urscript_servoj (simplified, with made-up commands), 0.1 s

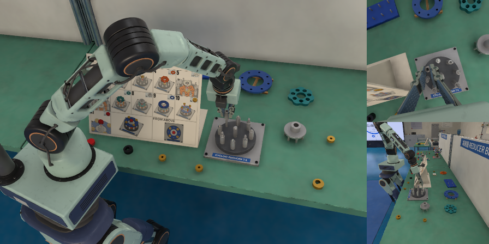R joints 75 42 43 108 -24 30 -35, 467 -299 111, 30 7 -95, 21 -98 0, 15. Torso joints 373. Base. Camera -341 -643 1024, 57 37 -74, 47 -88 -8
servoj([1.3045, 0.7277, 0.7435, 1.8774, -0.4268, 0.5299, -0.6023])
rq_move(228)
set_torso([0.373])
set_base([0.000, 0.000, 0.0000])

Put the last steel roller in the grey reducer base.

servoj([1.2933, 0.7419, 0.7285, 1.8776, -0.4360, 0.5136, -0.5985])
rq_move(255)
